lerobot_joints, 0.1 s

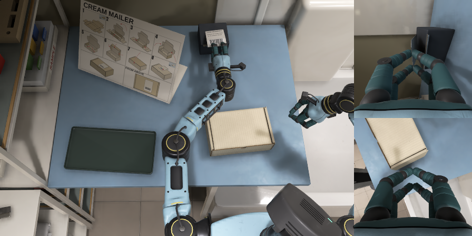R joints 70 49 -41 105 95 -99 71, 482 -161 1026, 14 45 -88, 95 -31 0, 0, tips 19 -7 131, 19 7 131, -19 7 130, -19 -7 130. L joints 81 10 -90 51 1 -46 89, 805 95 975, 98 8 -18, -18 -1 -98, 0, tips 19 3 131, 19 -8 131, -19 -5 131, -19 6 130. Torso joints 609. Base. Camera -47 247 2159, 41 0 -91, 1 -100 0
{"right_j1.pos": 69.8, "right_j2.pos": 48.6, "right_j3.pos": -41.4, "right_j4.pos": 105.2, "right_j5.pos": 94.9, "right_j6.pos": -98.8, "right_j7.pos": 71.5, "right_grip.pos": 0, "right_thumb_x.pos": 18.7, "right_thumb_y.pos": -6.5, "right_thumb_z.pos": 130.7, "right_index_x.pos": 18.6, "right_index_y.pos": 6.6, "right_index_z.pos": 130.6, "right_middle_x.pos": -18.6, "right_middle_y.pos": 6.6, "right_middle_z.pos": 130.3, "right_ring_x.pos": -18.6, "right_ring_y.pos": -6.6, "right_ring_z.pos": 130.2, "left_j1.pos": 80.9, "left_j2.pos": 10.2, "left_j3.pos": -89.7, "left_j4.pos": 51.2, "left_j5.pos": 1.4, "left_j6.pos": -45.6, "left_j7.pos": 89.4, "left_grip.pos": 0, "left_thumb_x.pos": 18.6, "left_thumb_y.pos": 3.3, "left_thumb_z.pos": 130.6, "left_index_x.pos": 18.6, "left_index_y.pos": -8.0, "left_index_z.pos": 130.7, "left_middle_x.pos": -18.6, "left_middle_y.pos": -5.0, "left_middle_z.pos": 130.7, "left_ring_x.pos": -18.6, "left_ring_y.pos": 6.5, "left_ring_z.pos": 130.2, "t1.pos": 609.3, "forward.pos": 0.0, "left.pos": 0.0, "turn_left.pos": 0.0}

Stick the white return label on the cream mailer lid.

{"right_j1.pos": 70.0, "right_j2.pos": 48.5, "right_j3.pos": -41.3, "right_j4.pos": 105.1, "right_j5.pos": 95.0, "right_j6.pos": -99.0, "right_j7.pos": 71.6, "right_grip.pos": 0, "right_thumb_x.pos": 18.7, "right_thumb_y.pos": -4.5, "right_thumb_z.pos": 129.9, "right_index_x.pos": 18.6, "right_index_y.pos": 3.1, "right_index_z.pos": 129.0, "right_middle_x.pos": -18.6, "right_middle_y.pos": 3.3, "right_middle_z.pos": 128.9, "right_ring_x.pos": -18.6, "right_ring_y.pos": -2.4, "right_ring_z.pos": 129.3, "left_j1.pos": 83.8, "left_j2.pos": 14.4, "left_j3.pos": -91.1, "left_j4.pos": 60.6, "left_j5.pos": 4.6, "left_j6.pos": -50.8, "left_j7.pos": 88.6, "left_grip.pos": 1, "left_thumb_x.pos": 18.6, "left_thumb_y.pos": -7.5, "left_thumb_z.pos": 124.8, "left_index_x.pos": 18.6, "left_index_y.pos": 7.9, "left_index_z.pos": 122.4, "left_middle_x.pos": -18.6, "left_middle_y.pos": 11.0, "left_middle_z.pos": 122.0, "left_ring_x.pos": -18.6, "left_ring_y.pos": -7.6, "left_ring_z.pos": 123.1, "t1.pos": 607.8, "forward.pos": -0.1, "left.pos": 0.0, "turn_left.pos": 0.0}
